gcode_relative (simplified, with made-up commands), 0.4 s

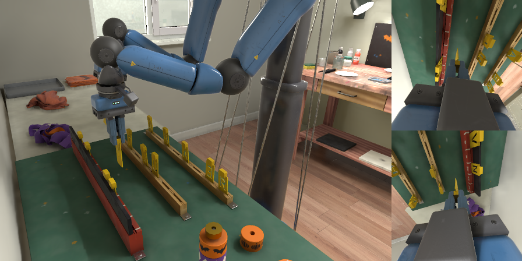R 515 -200 207, 23 1 -97, 97 0 23, 11. L 568 31 176, 0 0 -100, -100 0 0, 11. Base. Camera 773 703 515, -51 -75 -42, -83 56 1

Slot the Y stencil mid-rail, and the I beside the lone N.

T1 G91 G1 X75.3 Y-20.3 Z-29.7 A-0.3 B10.3 C0.1 S0.0
T2 G91 G1 X38.8 Y-26.5 Z-11.7 A0.0 B0.0 C0.0 S0.0
